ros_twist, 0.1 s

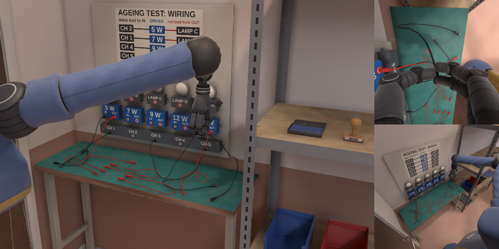R 756 -538 240, -2 0 -100, -100 4 2, 0, tips 0 -14 159, 15 5 160, -15 13 160. Base. Camera -706 -1167 817, 86 41 -32, 43 -90 0

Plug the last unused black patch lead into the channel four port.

twist: {linear: {x: 0.047, y: 0.209, z: 0.015}, angular: {x: -0.07, y: -0.14, z: -1.42}}
gripper: {position: 0.000}
thumb: {thumb_x: 0.000, thumb_y: 0.000, thumb_z: 0.000}
index: {index_x: 0.000, index_y: 0.000, index_z: 0.000}
middle: {middle_x: 0.000, middle_y: 0.000, middle_z: 0.000}
cmd_vel: {linear: {x: -0.001, y: 0.000}, angular: {z: -0.01}}
